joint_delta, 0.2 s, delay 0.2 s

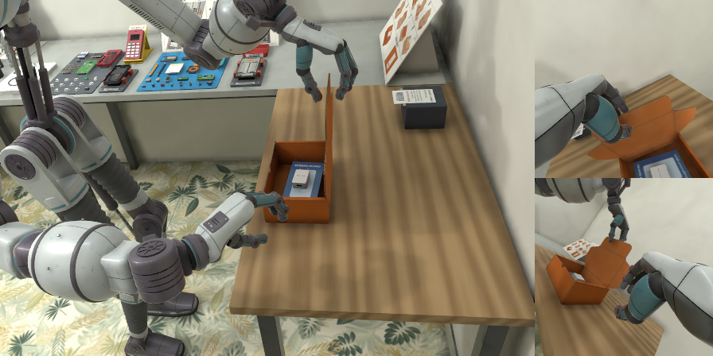R joints 1 19 18 103 97 -60 -76, 553 -305 873, 50 50 -71, 49 50 71, 39, tips 21 28 153, 30 87 155, 6 88 155. L joints 45 16 -41 114 11 -89 49, 669 -43 1024, 12 -18 -98, -99 2 -13, 29, tips 21 -34 153, 30 -83 154, 6 -83 154. Torso joints 551. Base. Camera 718 -963 1531, -18 76 -62, 98 13 -11

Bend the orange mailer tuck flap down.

R500500500500500500500501t500499500i500500500 L497500499498497506501498t500498500i500501500m500500501
